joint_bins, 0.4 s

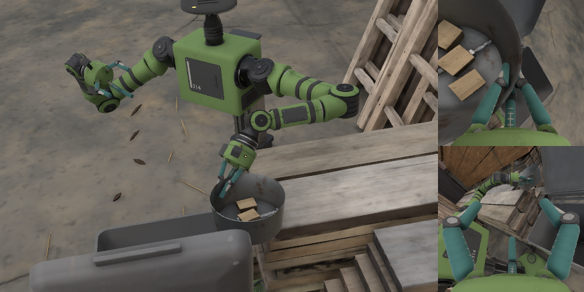R joints 45 38 -5 117 -62 75 -24, 408 -90 1348, 4 99 -12, 100 -4 -1, 102. L joints 62 90 -57 127 -123 50 99, 524 358 1186, 81 -6 -58, 42 -62 66, 9. Torso joints 838. Camera 1444 1189 2194, -62 -55 -57, -60 79 -10

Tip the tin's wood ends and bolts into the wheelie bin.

128 128 128 128 128 128 128 255 118 92 125 105 133 83 99 0 128
